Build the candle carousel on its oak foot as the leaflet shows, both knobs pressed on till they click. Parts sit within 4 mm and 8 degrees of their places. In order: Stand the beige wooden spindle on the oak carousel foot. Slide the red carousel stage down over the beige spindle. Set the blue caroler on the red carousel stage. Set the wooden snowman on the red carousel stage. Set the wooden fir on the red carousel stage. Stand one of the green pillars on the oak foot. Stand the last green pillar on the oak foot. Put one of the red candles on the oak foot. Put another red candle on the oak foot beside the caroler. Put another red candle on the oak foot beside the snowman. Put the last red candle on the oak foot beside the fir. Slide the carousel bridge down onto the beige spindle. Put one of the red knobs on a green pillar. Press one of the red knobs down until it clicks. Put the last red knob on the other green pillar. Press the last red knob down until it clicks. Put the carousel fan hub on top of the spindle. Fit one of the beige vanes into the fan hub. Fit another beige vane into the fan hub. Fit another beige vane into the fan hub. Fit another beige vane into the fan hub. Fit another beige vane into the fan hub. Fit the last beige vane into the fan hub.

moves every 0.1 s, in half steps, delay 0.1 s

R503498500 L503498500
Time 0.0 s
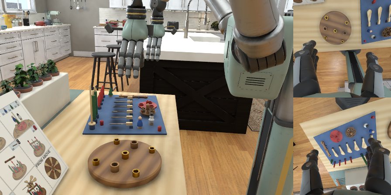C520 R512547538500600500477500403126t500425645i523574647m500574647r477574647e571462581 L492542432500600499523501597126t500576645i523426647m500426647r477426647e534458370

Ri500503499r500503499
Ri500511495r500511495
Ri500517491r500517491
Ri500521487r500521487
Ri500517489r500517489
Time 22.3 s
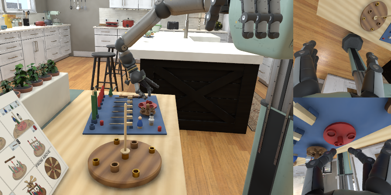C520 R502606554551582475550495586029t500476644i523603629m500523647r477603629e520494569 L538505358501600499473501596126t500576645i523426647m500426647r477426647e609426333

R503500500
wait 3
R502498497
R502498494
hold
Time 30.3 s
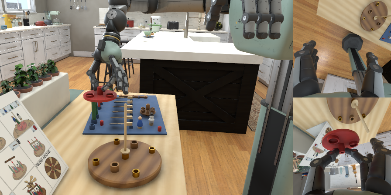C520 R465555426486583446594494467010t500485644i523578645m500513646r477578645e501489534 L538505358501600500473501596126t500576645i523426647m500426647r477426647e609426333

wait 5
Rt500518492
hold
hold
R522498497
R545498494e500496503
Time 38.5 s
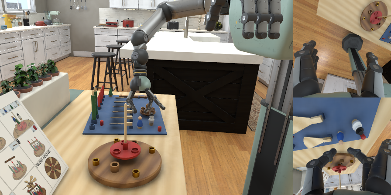C520 R495600487504593463600494498028t500476644i523600631m500522646r477600631e523497571 L538505358501600499473501596126t500576645i523426647m500426647r477426647e609426333

R500528500
R500532500
R502526501
R502514501
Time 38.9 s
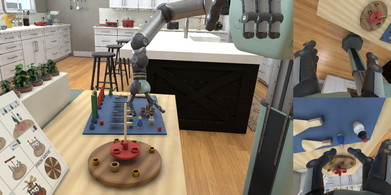C520 R495604487505593463600494498028t500476644i523600631m500522646r477600631e523500570 L538505358501600499473501596126t500576645i523426647m500426647r477426647e609426333

R503504500
hold
hold
Ri500503498m500499500r500503498
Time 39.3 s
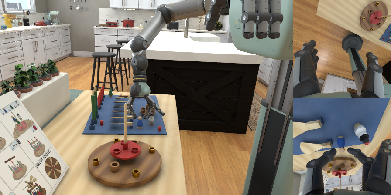C520 R495607487504593463600494498028t500476644i523600631m500522646r477600631e522501569 L538505358501600499473501596126t500576645i523426647m500426647r477426647e609426333

hold
Rt500506499i500501499m500490497r500501499
Rt500500501i500501499m500499500r500501499
Rt500501500m500499500
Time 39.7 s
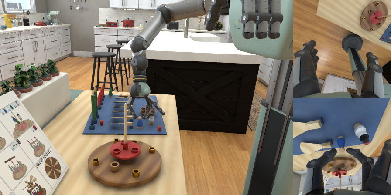C520 R495607487504593463600494498021t500478644i523602630m500517645r477602630e522501569 L538505358501600499473501596126t500576645i523426647m500426647r477426647e609426333

Rt500507498i500497502m500490497r500497502
Rt500501500i500501500m500502501r500501499
Rr500501499
hold
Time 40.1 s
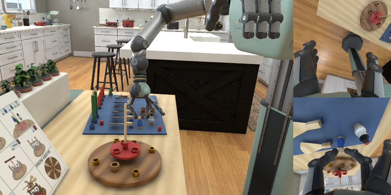C520 R495607487504593463600494498014t500481644i523600631m500513644r477600631e522501569 L538505358501600499473501596126t500576645i523426647m500426647r477426647e609426333

hold
hold
R500500500
R499502502t500501500m500498500
Rt500504500m500495500
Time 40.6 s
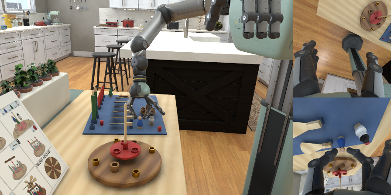C520 R495607487504593463600494498022t500479644i523602629m500519647r477602629e522501569 L538505358501600499473501596126t500576645i523426647m500426647r477426647e609426333

hold
Rt500504501m500495500
Rt500504501m500495500
Rt500504500
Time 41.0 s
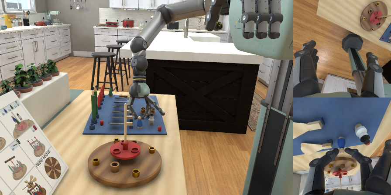C520 R495607487504593463600494498015t500483645i523602629m500515647r477602629e522501569 L538505358501600499473501596126t500576645i523426647m500426647r477426647e609426333

Rt500505498m500492497
Rt500515493i500496503m500477488r500496504
Rt500523488i500494505m500465478r500494505
Rt500521489i500494505m500468481r500494505
